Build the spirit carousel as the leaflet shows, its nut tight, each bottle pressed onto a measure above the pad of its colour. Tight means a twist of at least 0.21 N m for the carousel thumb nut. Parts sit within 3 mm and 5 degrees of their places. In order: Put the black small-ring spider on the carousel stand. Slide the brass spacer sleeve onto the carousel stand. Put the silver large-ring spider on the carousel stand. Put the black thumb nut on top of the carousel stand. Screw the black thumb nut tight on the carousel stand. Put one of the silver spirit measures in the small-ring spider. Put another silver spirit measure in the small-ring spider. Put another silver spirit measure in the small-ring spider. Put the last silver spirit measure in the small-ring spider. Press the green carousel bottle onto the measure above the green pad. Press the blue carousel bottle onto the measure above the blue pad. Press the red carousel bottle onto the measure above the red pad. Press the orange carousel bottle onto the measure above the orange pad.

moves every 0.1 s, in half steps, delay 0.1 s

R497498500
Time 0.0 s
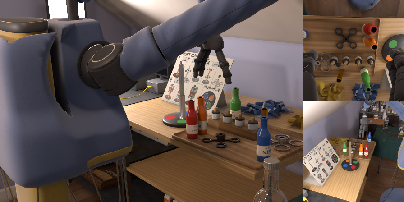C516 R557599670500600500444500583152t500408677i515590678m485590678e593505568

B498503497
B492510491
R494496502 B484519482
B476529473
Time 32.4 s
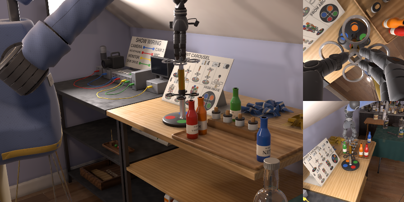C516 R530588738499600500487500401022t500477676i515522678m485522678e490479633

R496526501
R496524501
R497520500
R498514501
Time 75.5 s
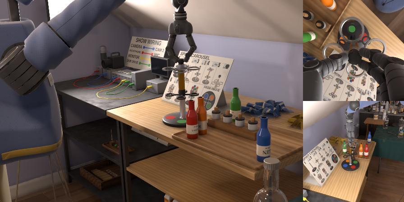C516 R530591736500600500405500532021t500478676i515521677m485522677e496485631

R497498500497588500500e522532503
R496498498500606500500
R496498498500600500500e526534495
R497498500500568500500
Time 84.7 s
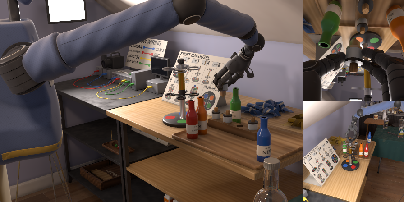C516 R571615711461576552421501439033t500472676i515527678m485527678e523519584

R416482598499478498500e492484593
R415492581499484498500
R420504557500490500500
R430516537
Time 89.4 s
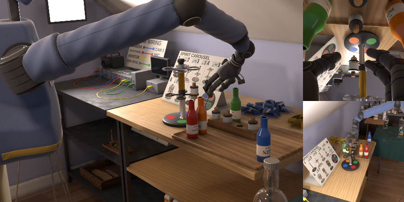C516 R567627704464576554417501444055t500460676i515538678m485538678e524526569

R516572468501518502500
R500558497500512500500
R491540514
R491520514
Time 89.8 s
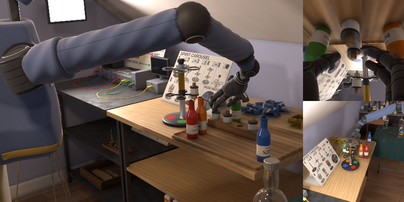C516 R571641699469574559412500453056t500460676i515538678m485538678e526535565

hold
hold
hold
R493504508
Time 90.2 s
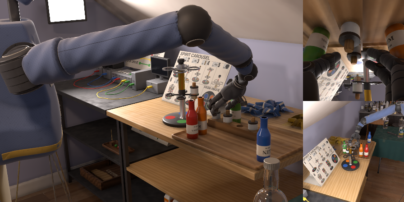C516 R570642699469575559412500453056t500460676i515538678m485538678e526536565

R491512514502500499500
R488520521
R487522522
R487520522
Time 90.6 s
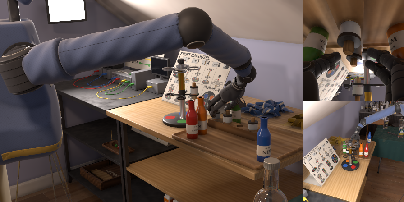C516 R569646702469574559412501453056t500460676i515538678m485538678e527539567

R489518518t500504500i500496500m500496500e505514516
R493510510t500512500i500488500m500488500
R495502504t500512500m500488500
Rt500503500i500498500m500498500
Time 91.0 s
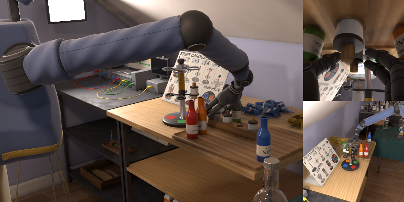C516 R567649705469574559412501453041t500468677i515531678m485531678e528540569

R498498501t500508497i500494498m500493498
Rt500511497i500492498m500491498
Rt500513496i500490497m500489497
R498488501t500512496i500489497m500488497
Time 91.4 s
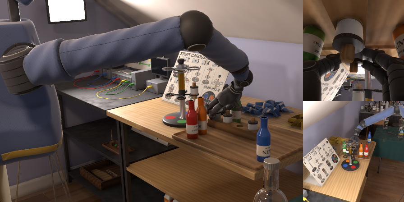C516 R567649705469574559412501453033t500473676i515528677m485528678e528540569

R498476501t500512496
R498460501
R497450502i500490498
R497446502t500511497i500491498m500489497
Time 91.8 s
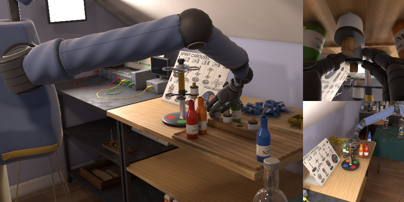C516 R567644705469574559412501453032t500473676i515527677m485528678e527537568

R498454501
R498474501t500510497
Ri500492498m500490498
Rt500510497i500493498m500491498
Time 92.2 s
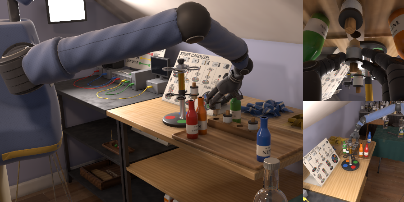C516 R567637705469574559412501453032t500473676i515526677m485528678e526534567

hold
R496492501t500509497
R494476502
R488456504m500492498
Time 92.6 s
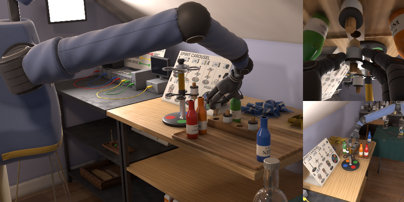C516 R567637705469574559412501453032t500473676i515526677m485528678e526533567

R469434508497500500500e489462496
R447420512e485454486
R422418509499502498500e480452470
R401430501499504498500
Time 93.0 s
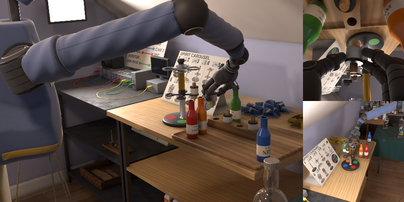C516 R559623707470575559411501454032t500472676i515526677m485528678e522523562

R389446498
R388460504498498501500
R405476523e494488499
R429486545e503492528
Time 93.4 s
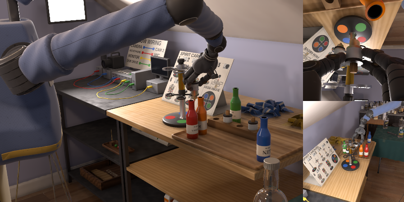C516 R537613707471576559411501455032t500473676i515526677m485528678e519518556

R455504564e513506548
R473518568e519518558
R487532550500498500500e518526544
R494532525e514526525
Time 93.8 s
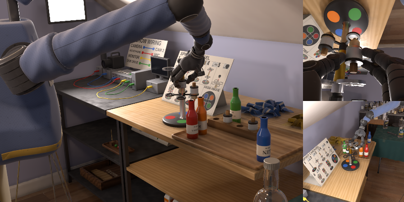C516 R529615719470576558411500454032t500473676i515526677m485528678e521519566

R496522508e509522506
Re504512499
R497498500
hold
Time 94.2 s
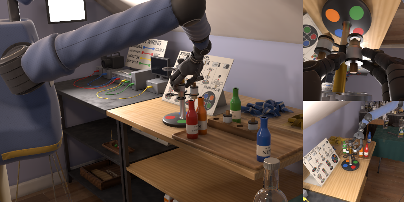C516 R529619721470576558411501454032t500473676i515526677m485528678e522521567

R498500501
R498506501
R497514500
R496520501501500502500
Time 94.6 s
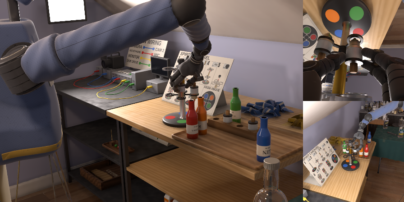C516 R529621721470576558411501454032t500473676i515526677m485528678e523522567

R496524501e506516505
R498524501500500500500e505512506
R498518501
hold
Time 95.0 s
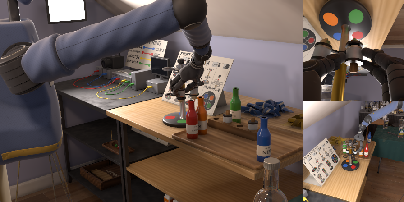C516 R529626721470576558412500453032t500473676i515526677m485528678e524525568

R498500501
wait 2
Rt500504499i500497499m500496499
R497496502t500499500i500499500m500499500
Rt500499500i500501500m500501500
Rt500498500i500503500m500503500
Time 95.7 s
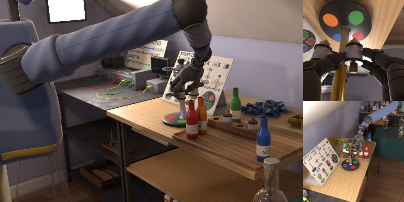C516 R529626721470575558411500454035t500471676i515527678m485528678e524525568

Rt500497500i500504500m500504500
Rt500495500i500505500m500505500
Ri500504500
R499496498i500503500m500502500
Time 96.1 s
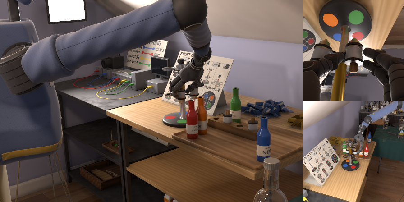C516 R529626721470575558411500454044t500466676i515532678m485534678e524525568

R506490485
R516482468
R527474445t500499501
R536468431
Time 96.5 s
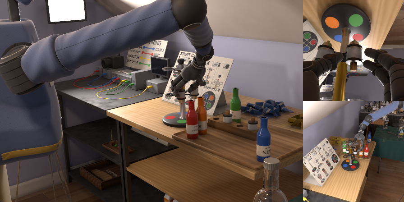C516 R532623714470575558411501454046t500465676i515533678m485534678e522523562

R549460416500504500500e477480430
R562454409497510500500t500499500i500502501m500501500
R575452409497516500500
R584456415497520500500t500498500i500502501m500502500
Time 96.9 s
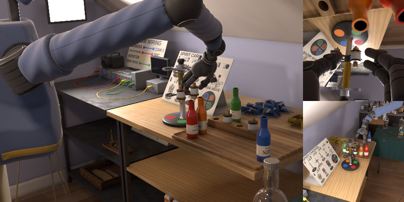C516 R545614696474576560408501460049t500464677i515535678m485535678e516519546

R593478418500520500500i500501500e481502444
R597502420500518500500t500498500i500502500m500502500
R599526421500514500500
R595540424502512499500t500498500i500503500m500502500
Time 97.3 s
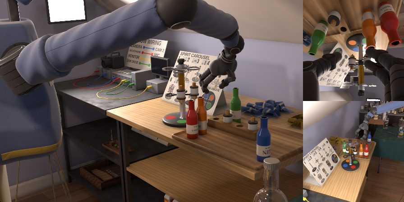C516 R566614679482575563404500472052t500462677i515537679m485537678e513521536

R592550426503512500500m500502500e504538479
R589556426500512500500e506540485
R587560430500512500500e510544490
R584566435500512500500
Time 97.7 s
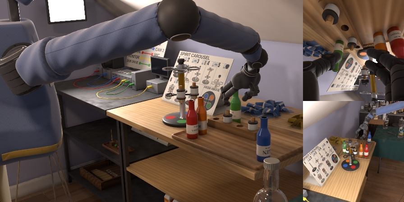C516 R585626663486574565402500479055t500461677i515539679m485538678e514529532

R572568449500512497500
R558564467500510497500
R536554491
R517542510499504498500
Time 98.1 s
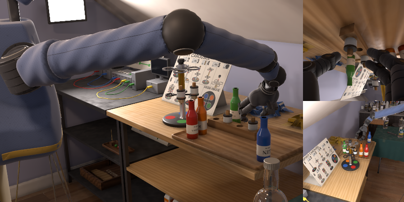C516 R599639655490574567401500485055t500461677i515539679m485538678e517538533

R502522513
R498504507
hold
hold
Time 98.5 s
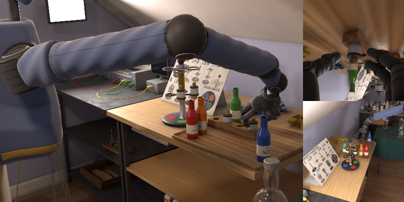C516 R599643657491574566401501486055t500461677i515539679m485538678e518540534

hold
hold
hold
R497496502
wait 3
R497504510
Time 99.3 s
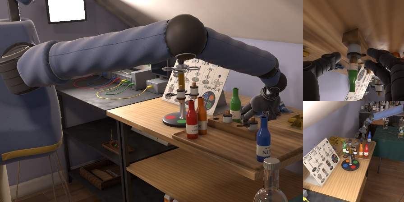C516 R599643657491574566401501486055t500461677i515539679m485538678e518540534

R496512518
R495518524
R494520525
R495520524
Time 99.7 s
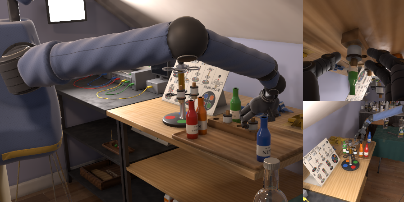C516 R599647661491574566401500486055t500461677i515539679m485538678e520542537

R494516519t500505500i500495500m500495500
R496510511t500512500i500487500m500488500
R496504505t500505500i500496500m500496500
Rt500507498i500494498m500495498
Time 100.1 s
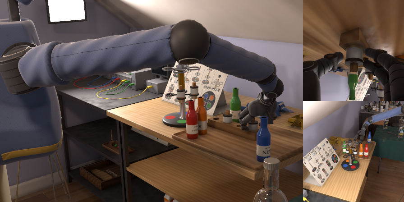C516 R598649663491574566401501486039t500469677i515530679m485531678e521544539

Rt500504500i500495500m500496500
Rt500505499i500495499m500496499
R498494501t500511497i500491498m500491498
R498488501t500517494i500487496m500487496e501496504
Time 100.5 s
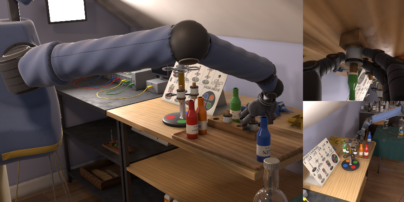C516 R598649663491574566401501486033t500472676i515528678m485528678e521544539

R498476501t500514495i500489497m500489497e498490501
R498460501t500513496m500489497e497486500
R497448502t500512496e496484498
R498446501t500511497i500491498m500490498e496478501
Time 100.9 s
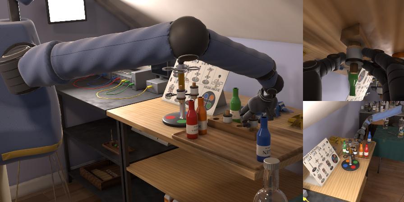C516 R598643663491574567401501486032t500473676i515527678m485528677e520540538

R498454501t500510497m500491498
R498472501
Rt500510497i500492498m500492498
Rt500509497
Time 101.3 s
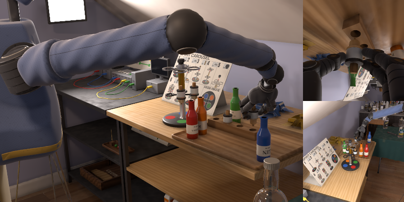C516 R598637663491574566401501486032t500473676i515527678m485528678e519537538

Ri500493498
R495492504500502500500m500493498
R485476506500506500500
R472458509503514500500
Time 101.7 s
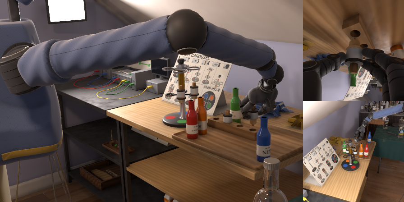C516 R598636664492574567401500488032t500473676i515527678m485528678e518536536

R444438515503530500500
R418424521504546499500e457484420
R400418530504554499500e454478422
R392422533504558499500e461476442
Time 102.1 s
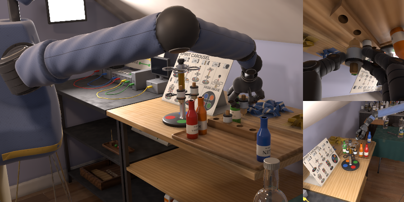C516 R583622668513572568402501518032t500473676i515527678m485528678e510532521

R390426537504558499500e472468469
R387428539503556500500e483452500
R384436542500552500500e496434538
R381442549497546502500e505412574
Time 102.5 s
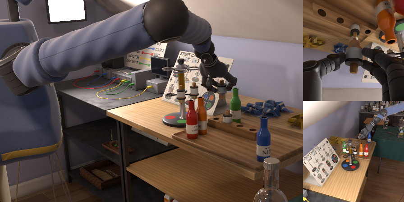C516 R561608675539570559417500555032t500473676i515527678m485528678e506521521

R377456557492536506500e511400609
R377470562487526510500e510398630
R380488567485516514500e507410640
R382500573484508515500e505426641
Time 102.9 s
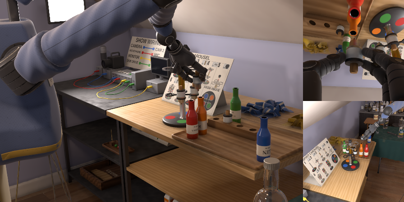C516 R536602686546576546430499571032t500473676i515527678m485528678e507501545

R391510584485506514500e506442652
R401516594490508510500e508460658
R417518599496512505500e511484659
R429520598500516500500
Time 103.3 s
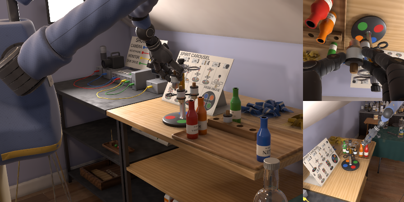C516 R516605704543582538434499576032t500473676i515527678m485528678e509491578

R439520595502518496500
R449518595504518492500
R459518596506518491500e494528652
R475520591506518491500e487528640
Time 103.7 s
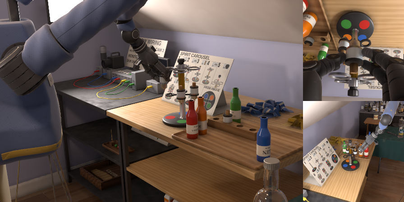C516 R505609724552579534445500583032t500473676i515527678m485528678e506491612

R497522582504516492500e462498623
R529518558502510493500e471492574
R551520535e502516523
R548530511
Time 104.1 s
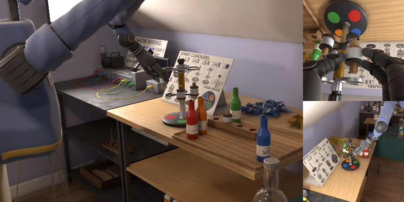C516 R510614737557576531452501588032t500473676i515527678m485528678e502492629

R531536502
R510524500
hold
R496498501
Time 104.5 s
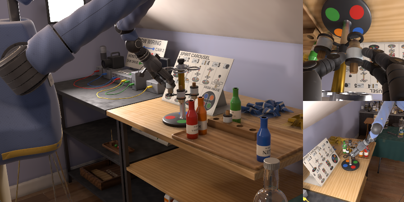C516 R514620738557576531452500588032t500473676i515527678m485528678e505496629

hold
hold
hold
hold
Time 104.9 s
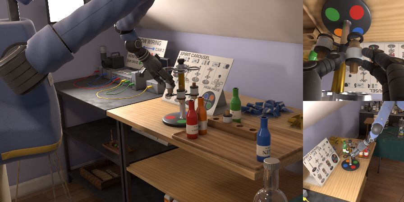C516 R514620738557576531452500588032t500473676i515527678m485528678e505496629

R499498498
R499498498500502500500
hold
hold
R494506505
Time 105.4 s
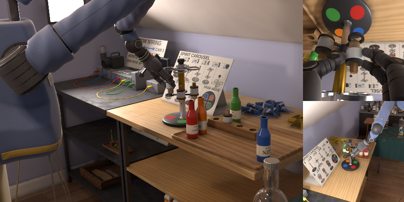C516 R514620737557576531452500588032t500473676i515527678m485528678e505496629

R491516504503500500500
R492524503
R496526501
R496524501e506516511
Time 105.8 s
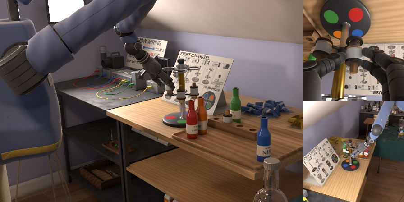C516 R513623738557576532452499588032t500473676i515527678m485528678e506500630

R496520501
hold
R498502501
hold
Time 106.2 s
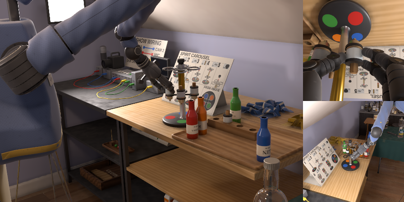C516 R513627738557576532452499588032t500473676i515527678m485528678e507501632

hold
R498498501t500506499i500495499m500494499
R498496501t500502500i500498500m500498500
Rt500499500i500501500m500501500
Rt500498500i500502500m500502500
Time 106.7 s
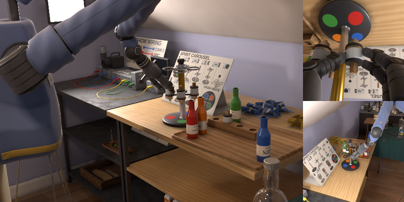C516 R513627738557576532452499588034t500472677i515528678m485529678e507501631

Rt500497500i500503500m500503500
Rt500496500i500504500m500504500
Rt500495500i500505500
hold
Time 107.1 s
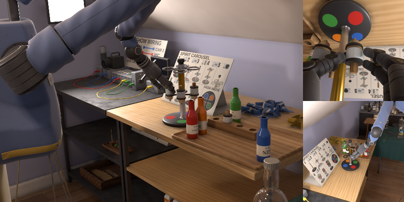C516 R513627738557576532452499588043t500467677i515532678m485533678e507501631

R497498502
Rt500499500
hold
R496498501
hold
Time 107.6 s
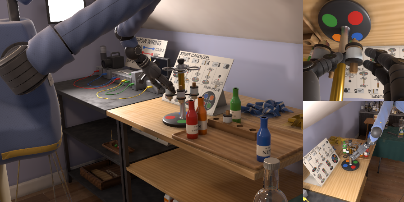C516 R513627738557576532452499588047t500465677i515534678m485534678e507501632

hold
R485490494
R470482487
R456476481499500498500
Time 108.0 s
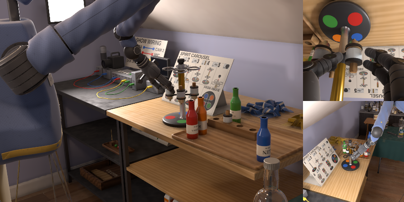C516 R510625736557576532452498588047t500465677i515534678m485534678e506499631

R445476476e478470507
R436476475499500498500
R438476474500500497500
R448482474499500496500
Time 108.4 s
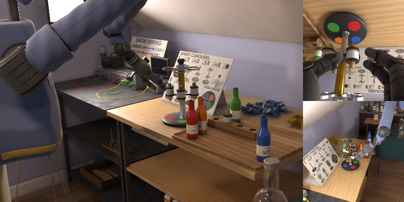C516 R499621731558575533452499588047t500465677i515534678m485534678e500492633

R465488476
R480494487
hold
hold
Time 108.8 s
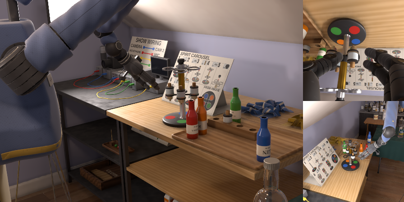C516 R494619727559574532452500588047t500465677i515534678m485534678e498490635

hold
B500501500
B499505500
B498513500
